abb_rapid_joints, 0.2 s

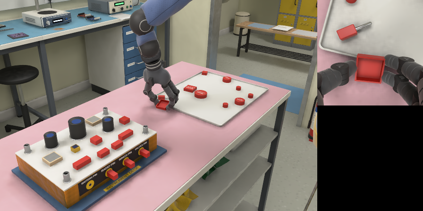R joints 89 28 -126 83 -68 -4 -43, 800 -325 26, -4 -29 -96, -99 -15 8, 41, tips 0 -33 176, 15 32 178, -15 30 178. Torso joints 909. Base. Camera 108 608 616, 54 -70 -46, -79 -61 0
MoveAbsJ [89.2,28.4,-126.5,82.9,-68.5,-4.5,-43.2], vmax, fine, tool0;
g_MoveTo 40.6;
Set_thumb [0.0,-32.5,176.3];
Set_index [15.2,31.7,178.1];
Set_middle [-15.2,29.5,178.0];
Set_torso [909.0];
Set_base [0.0,0.0,0.0];

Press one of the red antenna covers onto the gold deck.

MoveAbsJ [89.9,28.6,-126.2,83.4,-69.2,-4.1,-43.1], vmax, fine, tool0;
g_MoveTo 25.8;
Set_thumb [0.0,-17.7,172.2];
Set_index [15.2,20.8,175.3];
Set_middle [-15.2,17.8,175.1];
